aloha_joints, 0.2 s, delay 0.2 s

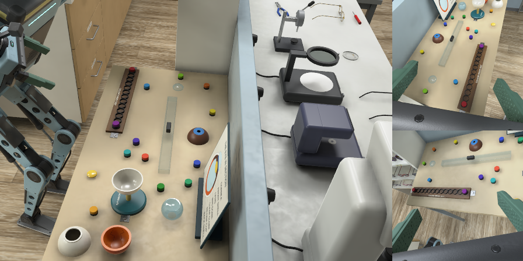R joints 50 77 28 127 -67 87 19, 385 -338 1164, 53 54 -65, 53 -81 -24, 110. L joints 106 46 -26 131 -85 89 7, 411 140 1201, 46 -67 -58, -89 -38 -27, 110. Torso joints 385. Base. Camera 941 -1110 1781, -15 73 -67, 96 26 7
[1.853, 0.806, -0.453, 2.279, -1.483, 1.545, 0.128, 1.00, 0.864, 1.338, 0.497, 2.218, -1.166, 1.516, 0.336, 1.00, 0.385, 0.000, 0.000, 0.000]

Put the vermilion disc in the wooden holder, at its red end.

[1.843, 0.817, -0.443, 2.280, -1.476, 1.541, 0.120, 1.00, 0.870, 1.353, 0.485, 2.224, -1.162, 1.501, 0.342, 1.00, 0.385, -0.002, 0.006, 0.026]
